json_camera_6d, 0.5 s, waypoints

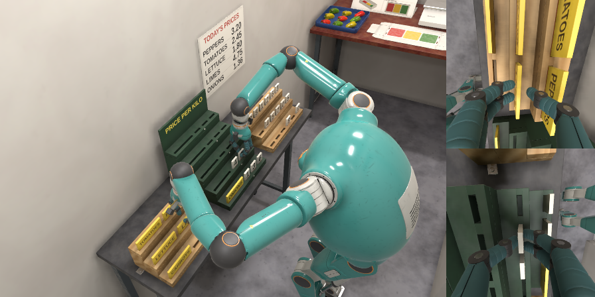R 75 12 1562, 5 72 70, 84 34 -41, 3, tips 0 -10 145, 12 10 147, -12 10 147. L -140 233 1305, -6 67 74, -84 -43 33, 18, tips 0 18 146, 12 -17 147, -12 -17 147. Base. Camera 1191, -7 -73 -68
{"right": {"position": [0.075, 0.012, 1.562], "rotation": [0.533, -0.609, 0.588, 0.845, 0.342, -0.412], "gripper": 0.003, "thumb": [0.000, -0.010, 0.145], "index": [0.012, 0.010, 0.147], "middle": [-0.012, 0.010, 0.147]}, "left": {"position": [-0.140, 0.233, 1.305], "rotation": [-0.540, 0.605, -0.585, -0.840, -0.435, 0.325], "gripper": 0.018, "thumb": [0.000, 0.018, 0.146], "index": [0.012, -0.017, 0.147], "middle": [-0.012, -0.017, 0.147]}, "base": [0.000, 0.000, 0.000]}

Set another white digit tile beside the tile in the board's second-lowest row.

{"right": {"position": [0.075, 0.012, 1.562], "rotation": [0.533, -0.609, 0.588, 0.845, 0.342, -0.412], "gripper": 0.008, "thumb": [0.000, -0.013, 0.145], "index": [0.012, 0.013, 0.147], "middle": [-0.012, 0.013, 0.147]}, "left": {"position": [-0.140, 0.233, 1.305], "rotation": [-0.540, 0.605, -0.585, -0.840, -0.435, 0.325], "gripper": 0.018, "thumb": [0.000, 0.018, 0.146], "index": [0.012, -0.017, 0.147], "middle": [-0.012, -0.017, 0.147]}, "base": [0.000, 0.000, 0.000]}
